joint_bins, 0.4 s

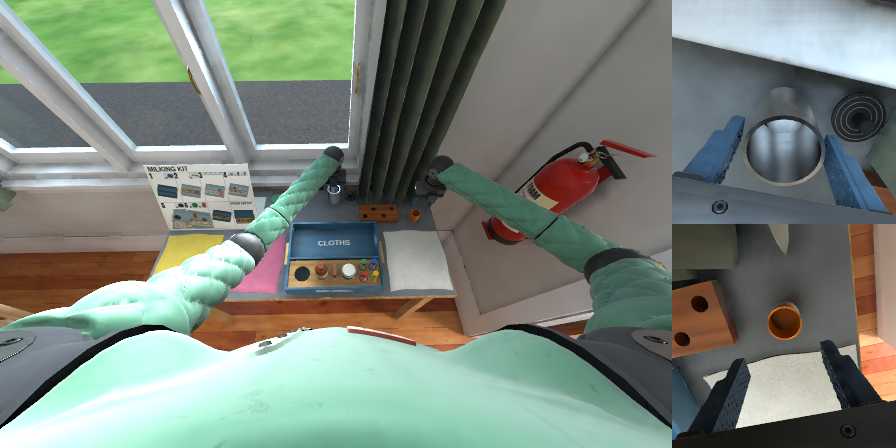R joints 35 51 -53 98 57 -83 37, 718 -370 132, 0 1 -100, 2 -100 -1, 63. L joints 37 6 -41 68 27 -93 35, 848 6 71, 0 0 -100, 1 -100 0, 68. Torso joints 886. Base. Head 0 57. Camera 135 -5 901, 53 0 -85, 0 -100 0

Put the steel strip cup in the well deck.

128 128 128 128 128 128 128 146 128 128 128 128 128 127 128 121 128 128 128 128 128 128
